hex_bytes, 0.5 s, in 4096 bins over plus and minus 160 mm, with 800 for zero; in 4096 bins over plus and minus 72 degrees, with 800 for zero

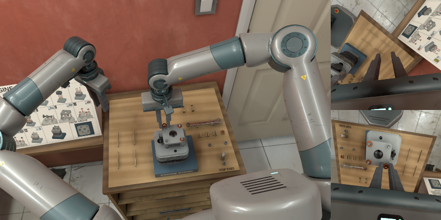R -36 771 497, 0 100 0, -99 0 -12, 17. L -268 733 561, 0 100 0, -81 0 59, 32. Base. Camera 1017, -3 81 59, 100 4 0

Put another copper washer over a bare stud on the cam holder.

7F980C8C77FC7FB800EA5800800800800800800BFB800800800
